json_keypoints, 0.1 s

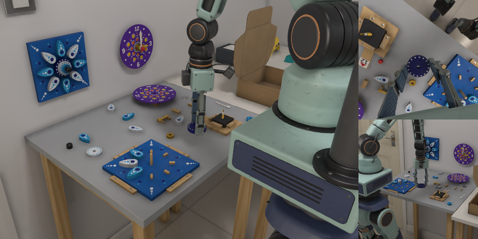R 393 -99 72, 1 0 -100, -79 62 -1, 56. Camera -173 578 562, 60 -64 -48, -72 -70 2
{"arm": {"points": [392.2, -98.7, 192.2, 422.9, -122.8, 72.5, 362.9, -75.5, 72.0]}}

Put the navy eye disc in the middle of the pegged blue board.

{"arm": {"points": [393.5, -57.9, 208.6, 420.1, -79.7, 88.6, 366.4, -36.0, 88.7]}}
